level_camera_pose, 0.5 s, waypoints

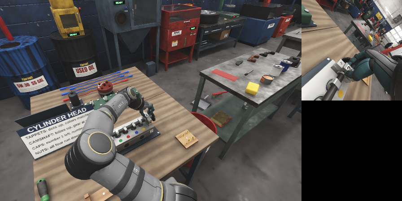R -23 572 547, 0 100 0, 81 0 58, 14, tips 13 26 104, 20 53 105, 4 53 105. Base. Camera 696, 0 65 76, 100 0 0
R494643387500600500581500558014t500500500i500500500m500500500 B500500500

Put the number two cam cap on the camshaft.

R494645387500600500581500558000t502524490i498486495m501488495
